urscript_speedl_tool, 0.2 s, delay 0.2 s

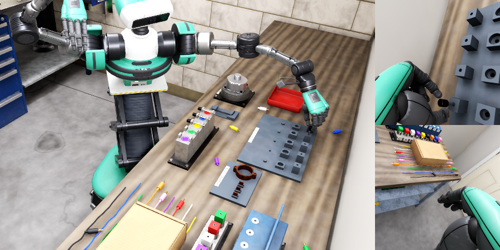R -316 505 1176, 0 100 0, 27 0 -96, 96, tips 15 -12 123, 21 106 124, 4 106 125, -13 107 122, -28 104 102. L 524 780 1156, 19 98 7, -32 -1 95, 9, tips 15 -30 124, 15 -64 126, 6 -43 74, -10 -40 66, -22 -39 60. Base. Camera 1744, 4 57 82, 100 -7 0

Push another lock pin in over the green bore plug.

speedl(in_tool([0.000, 0.000, 0.000, 0.00, 0.00, 0.00]), a=5) # right
rq_move(0) # right
set_thumb([0.000, 0.000, 0.000]) # right
set_index([0.000, 0.000, 0.000]) # right
set_middle([0.000, 0.000, 0.000]) # right
set_ring([0.000, 0.000, 0.000]) # right
set_little([0.000, 0.000, 0.000]) # right
speedl(in_tool([0.003, 0.004, -0.001, 0.00, 0.00, 0.00]), a=5) # left
rq_move(254) # left
set_thumb([0.000, -0.011, 0.000]) # left
set_index([0.004, 0.016, 0.001]) # left
set_middle([0.000, 0.000, 0.000]) # left
set_ring([0.000, 0.000, 0.000]) # left
set_little([0.000, 0.000, 0.000]) # left
set_base([0.000, 0.000, 0.00])
